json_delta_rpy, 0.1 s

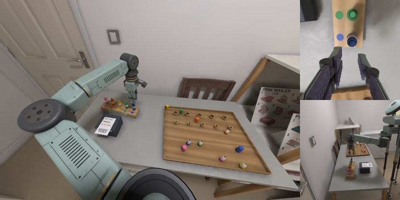R 706 172 149, 0 0 -100, 99 -15 0, 28. Base. Camera 239 11 581, 74 10 -67, 13 -99 0

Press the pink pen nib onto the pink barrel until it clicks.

{"arm": {"position": {"x": -9.7, "y": -20.6, "z": 1.2}, "rotation": {"roll": -0.1, "pitch": -0.1, "yaw": 0.3}, "grip": 0.26}}
